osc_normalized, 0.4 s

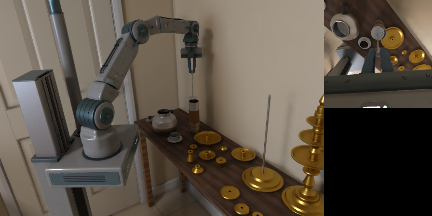R 442 506 382, 0 1 -100, 99 -11 0, 11. Base. Camera 416 -881 776, -10 91 -40, 99 8 -8

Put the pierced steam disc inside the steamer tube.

[0.019, -0.024, -0.089, -0.006, -0.003, 0.000, 1.00, 0.000, 0.000, 0.000]
